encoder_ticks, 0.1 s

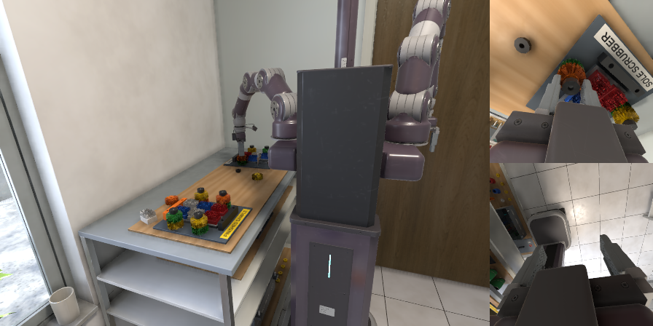R joints 20 11 18 131 0 19 -20, 307 -276 191, 0 0 -100, 0 -100 0, 94. L joints 45 52 27 55 0 47 75, 423 545 89, 0 0 -100, 87 49 -1, 37. Torso joints 780. Base. Camera -877 -32 494, 87 38 -31, 38 -92 -5
2274,2177,2257,3542,2049,2265,1821,94,2554,2644,2350,2671,2048,2577,2902,37,780,0,0,2048

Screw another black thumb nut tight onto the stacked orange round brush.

2274,2177,2257,3542,2049,2265,1821,94,2555,2644,2349,2673,2051,2578,3190,37,780,0,0,2048
